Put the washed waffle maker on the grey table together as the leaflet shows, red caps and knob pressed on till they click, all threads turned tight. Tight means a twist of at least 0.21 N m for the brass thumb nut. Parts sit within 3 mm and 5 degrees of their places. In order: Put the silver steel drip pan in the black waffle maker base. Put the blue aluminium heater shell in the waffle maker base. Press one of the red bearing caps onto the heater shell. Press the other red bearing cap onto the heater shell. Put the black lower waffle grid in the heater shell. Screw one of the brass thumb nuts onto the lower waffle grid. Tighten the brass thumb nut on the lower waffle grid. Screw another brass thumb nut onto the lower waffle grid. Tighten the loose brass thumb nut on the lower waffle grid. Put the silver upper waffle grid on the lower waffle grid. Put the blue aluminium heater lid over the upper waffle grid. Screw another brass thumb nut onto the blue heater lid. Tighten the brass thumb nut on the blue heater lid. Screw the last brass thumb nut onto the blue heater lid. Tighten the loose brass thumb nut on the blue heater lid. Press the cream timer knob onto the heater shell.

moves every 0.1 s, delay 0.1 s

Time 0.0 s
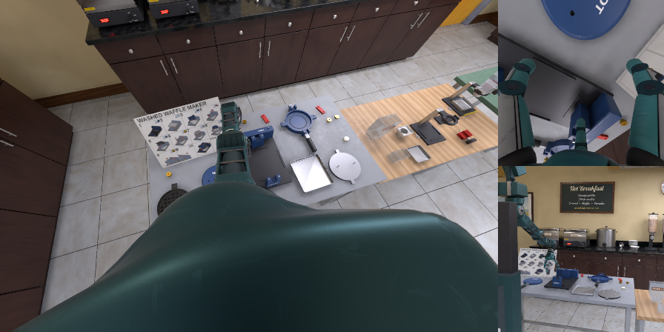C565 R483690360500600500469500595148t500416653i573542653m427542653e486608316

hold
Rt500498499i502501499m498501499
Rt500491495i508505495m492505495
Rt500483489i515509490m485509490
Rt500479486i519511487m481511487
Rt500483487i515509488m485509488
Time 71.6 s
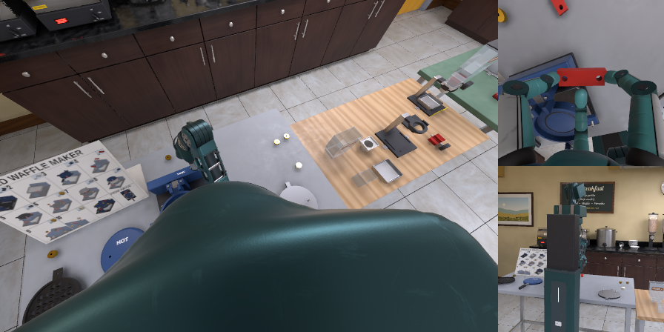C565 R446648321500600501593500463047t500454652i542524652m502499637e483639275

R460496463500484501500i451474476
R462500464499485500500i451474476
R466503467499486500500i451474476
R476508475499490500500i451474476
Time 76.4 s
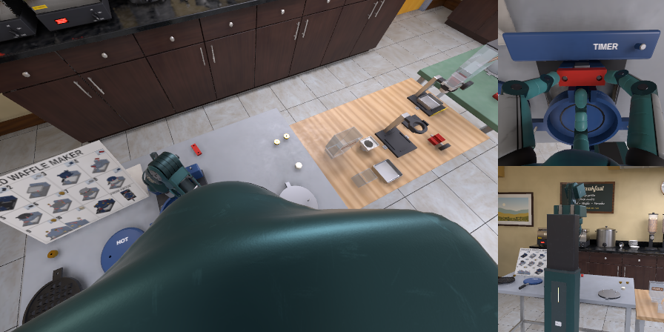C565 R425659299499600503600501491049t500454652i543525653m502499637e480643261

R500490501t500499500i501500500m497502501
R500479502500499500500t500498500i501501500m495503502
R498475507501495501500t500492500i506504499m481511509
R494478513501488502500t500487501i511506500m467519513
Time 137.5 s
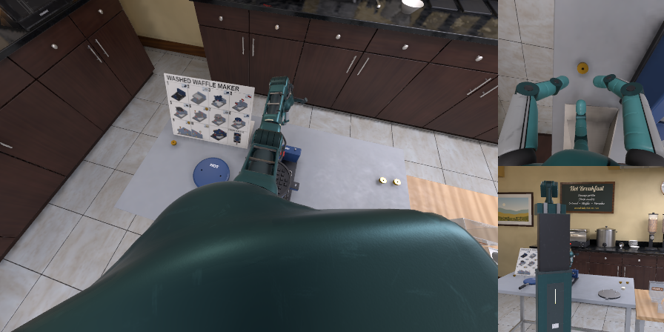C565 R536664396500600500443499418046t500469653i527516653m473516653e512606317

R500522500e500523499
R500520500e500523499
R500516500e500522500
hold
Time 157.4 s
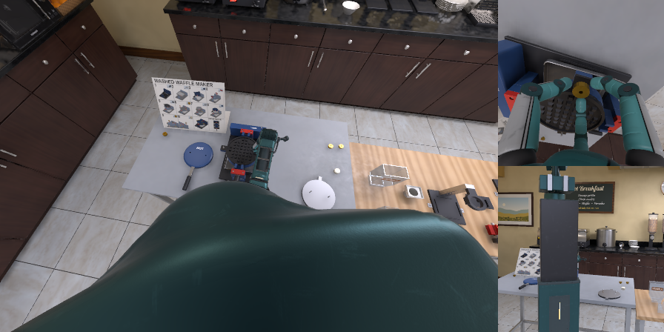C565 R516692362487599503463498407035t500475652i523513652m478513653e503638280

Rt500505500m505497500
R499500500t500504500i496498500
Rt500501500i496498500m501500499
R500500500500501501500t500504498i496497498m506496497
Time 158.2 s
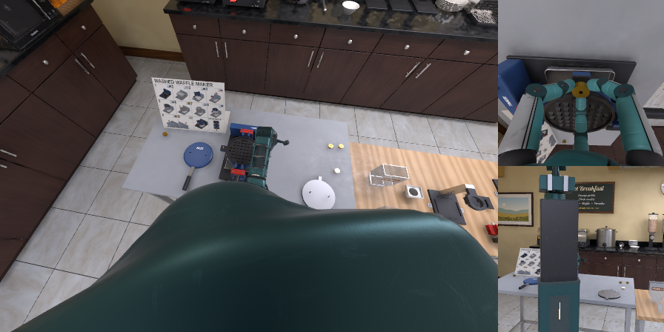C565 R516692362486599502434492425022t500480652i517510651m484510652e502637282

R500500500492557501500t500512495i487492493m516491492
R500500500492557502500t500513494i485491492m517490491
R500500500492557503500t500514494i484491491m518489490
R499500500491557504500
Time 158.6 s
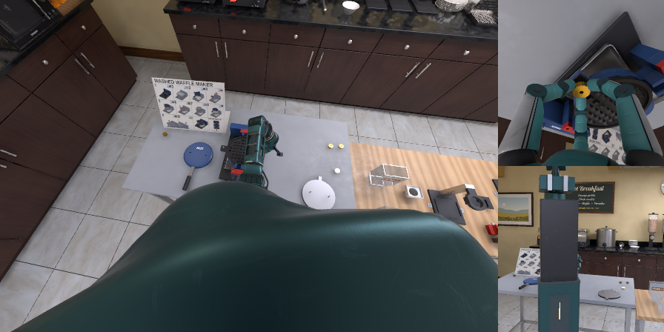C565 R516692363486599504401486498022t500481652i517510652m484509652e501631293

R499500500492557504500
R499500499493556505500
R499500499494557505500
R499500499494557504500
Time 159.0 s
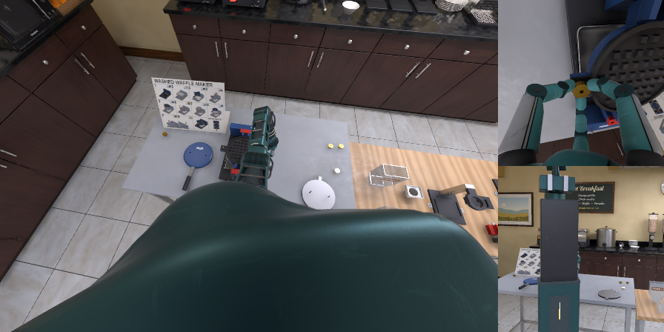C565 R516692362484598507434484573022t500481652i517510652m484509652e504620306

R498500499494556504500
R498500500494556503500
R498500500493557503500
R498500500492557503500
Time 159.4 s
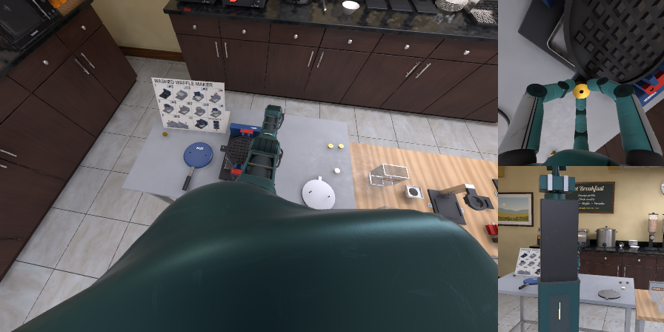C565 R516692362488599510510491599022t500481652i517510652m484509652e510611314

R498500501491556503500
R499500501491556504500
R499500501491557505500
R499500501492556505500t500514493i484490491m516490491
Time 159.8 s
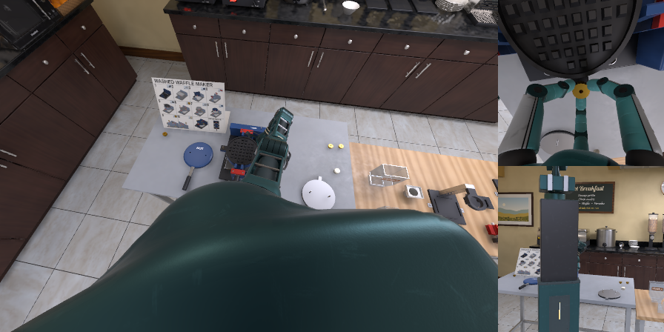C565 R516692362491599505580504560021t500481652i517510651m484509651e516610312

R500500501492556505500
R500500501493557505500
R500501500494557504500
R500501500494557503500
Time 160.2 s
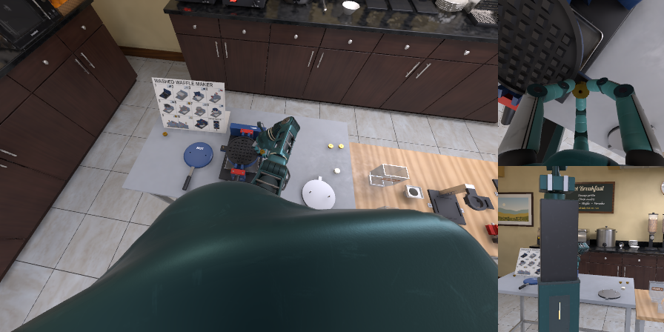C565 R516692363488599502597512480021t500480652i516509651m484509652e517623300

R499501500493557503500i486490492m517489491
R499500500493557502500t500515492i486490492m517489490
R499501500493556502500i486491492m517489490
R499501500493555502500i486491493m517488490
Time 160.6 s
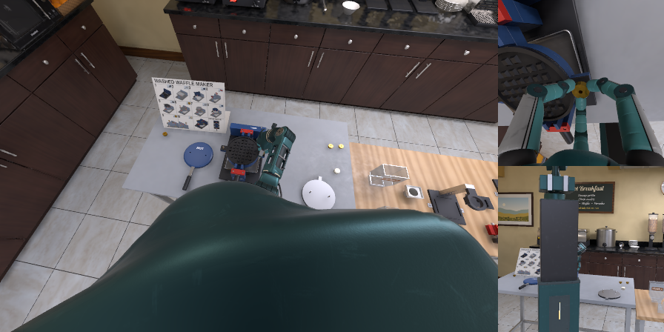C565 R516692363487599502551508414021t500481652i516509650m484509652e511634286

R499500500495542501500t500514493i486491493m517488490
R499500500498521500500i486490493m517488490
Ri486490493m517488490
Ri486490493m517488490
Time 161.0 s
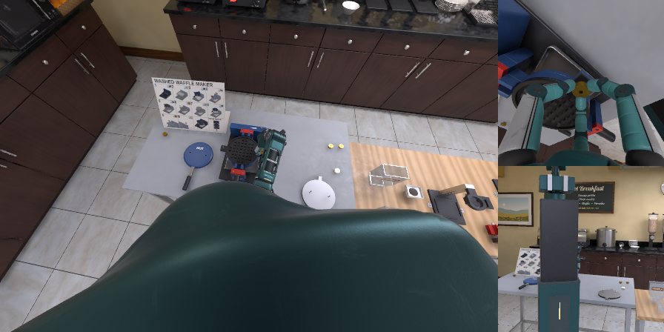C565 R516692363486599503504504400021t500481652i517510651m484509652e506638280

Ri486490493m517488490
R500500500499500500500t500507497i493495497m509494496
Rt500501500i499500500m501500500
Rt500499500i501500500m499500500
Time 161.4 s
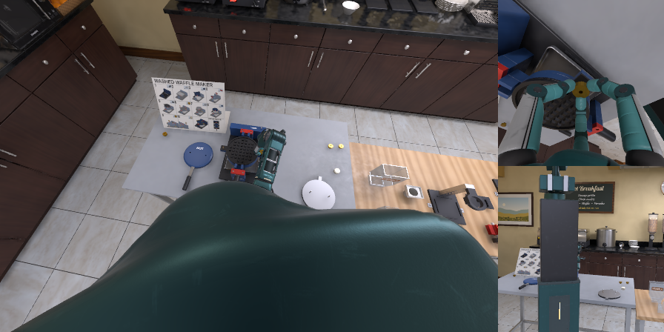C565 R516692363487599503504503400022t500481652i517510651m483510653e506638280

Rt500498500i501501500m499501500
R500500500502488500500t500498499i501501500m498501499
R500499499504467499500t500498499i502501499m498501499
R500498500506452499500t500497500i503502500m497501500
R501499501508445499500t500498500m498501500
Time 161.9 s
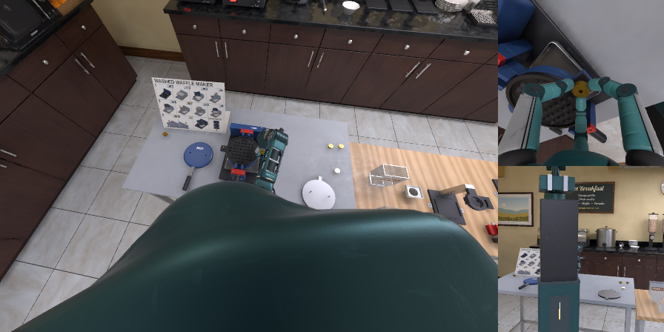C565 R516692362487599502525505403028t500477652i519511651m481511652e508637281

R501500501508444499500i501501500
R501500501508443499500t500499500i500500501m498501500
R500499501508443498500t500499500i500500501m498501500
R500499500507443497500t500499501i501500501
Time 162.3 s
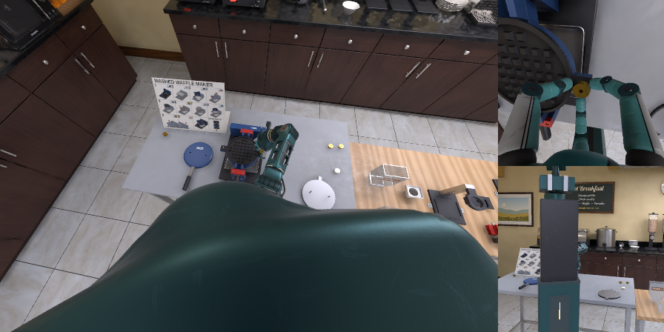C565 R516692362487599502587513453032t500475652i521512651m479512652e514630292

R499499500507443496500t500499501
R499499500508444496500
R499499500509444495500
R500500499509444495500
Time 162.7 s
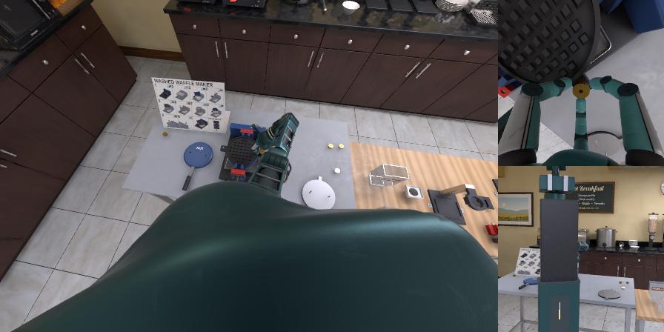C565 R516692362489599505594508534035t500474653i522513652m478513652e517617306

R500500499509443496500
R500499500509443497500
R499499500508443497500
R500500500507444498500
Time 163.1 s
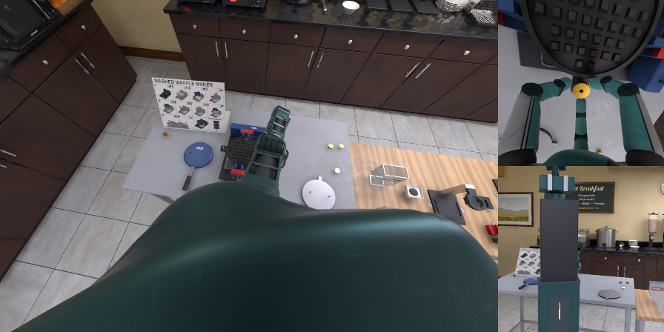C565 R516692362489599510538495592035t500474653i522513652m478513652e514610313

R500500500506444498500
R500500501506443497500
R499501501506443496500
R499500501506443496500
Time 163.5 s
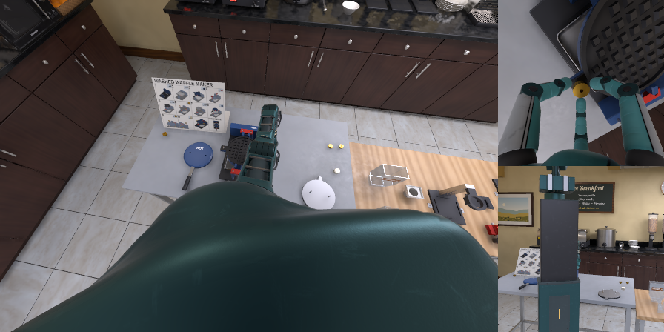C565 R516691362483598508458486590035t500474653i522513652m478513652e507615311

R499500500506443495500
R499500499506443495500
R499500499507444496500
R499500500508444497500
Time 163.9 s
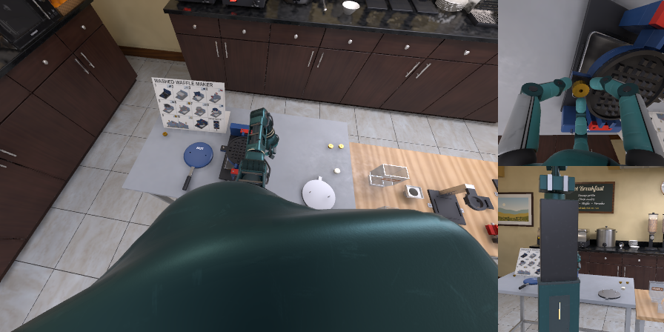C565 R516691362485599503405485527035t500474653i522513652m478513652e501626300

R500501499509444498500
R500501499508444499500
R500502499508444499500
R500502500508445499500
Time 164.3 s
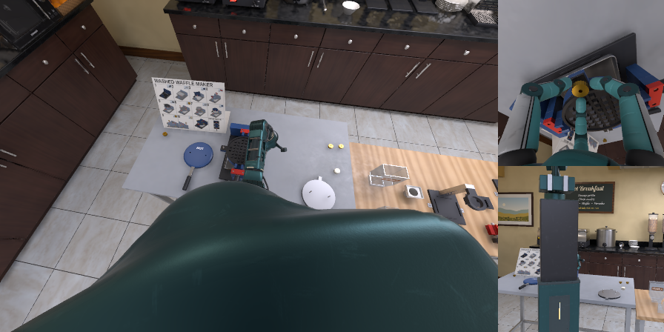C565 R516692362486599502416489447035t500474653i522513652m478513652e501635287

R501502500508454499500
R501501501505475499500
R500501500502492500500
hold
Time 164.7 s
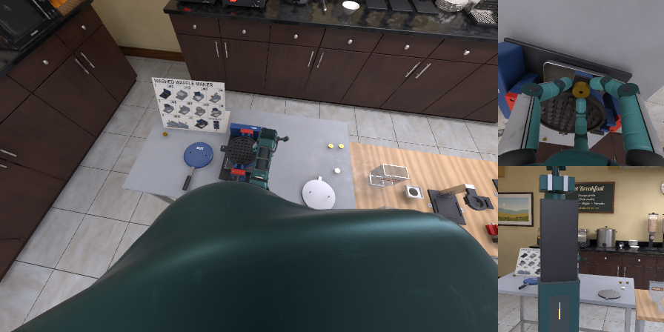C565 R516692363487599503463497407035t500474653i522513652m478513652e503638280

hold
R500500500
Rt500502500i500500501m501499500
Rt500506500i497498501m504498500
hold
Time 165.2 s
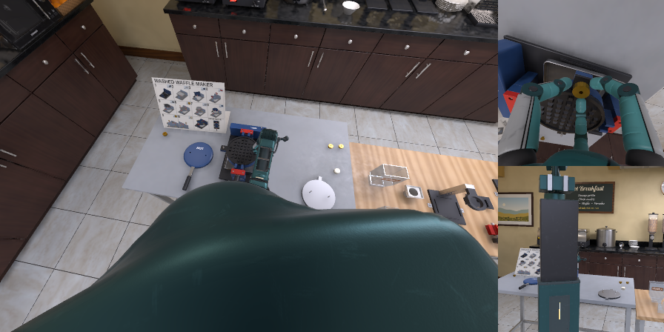C565 R516692363487599503464498407035t500474653i522513652m478513652e503638280

Rt500506500i495497500m504497500
Rt500501499i498499499m501499499
Rt500505497i494496496m506497497
R499500499500502500500t500511495i487492493m513493493
